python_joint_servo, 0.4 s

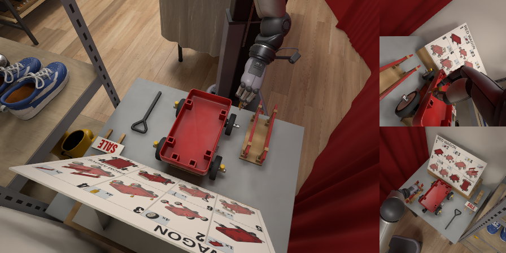R joints 139 21 17 122 54 55 -53, 507 -203 170, 14 -24 -96, 89 -40 23, 3, tips 13 27 104, 14 48 106, 6 38 52, -9 36 47. Torso joints 802. Base. Camera 861 -372 653, -51 3 -86, 7 100 0
arm.servo_j([2.428, 0.362, 0.295, 2.132, 0.949, 0.965, -0.922])
arm.gripper.move(0.003)
arm.move_thumb(0.013, 0.027, 0.104)
arm.move_index(0.014, 0.048, 0.106)
arm.move_middle(0.006, 0.038, 0.052)
arm.move_ring(-0.009, 0.036, 0.047)
torso.move(0.802)
base.move(0.000, 0.000, 0.000)

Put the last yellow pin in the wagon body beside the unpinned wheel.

arm.servo_j([2.230, 0.332, 0.291, 2.069, 0.808, 1.013, -0.774])
arm.gripper.move(0.000)
arm.move_thumb(0.013, 0.033, 0.103)
arm.move_index(0.014, 0.043, 0.105)
arm.move_middle(0.006, 0.037, 0.055)
arm.move_ring(-0.009, 0.035, 0.049)
